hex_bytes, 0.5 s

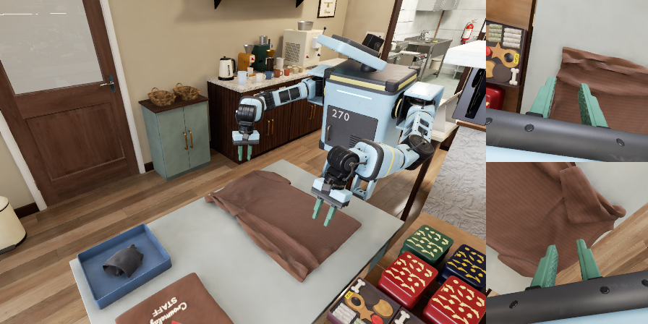R 9 604 1049, -4 100 -5, -98 -5 -19, 28. L 258 604 652, -20 96 -18, -65 0 76, 34. Base. Camera 1649, 0 51 86, 100 0 0

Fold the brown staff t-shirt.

7E77CEAEF8397D17FDBE4727814AF07F57C37FCB09800800800
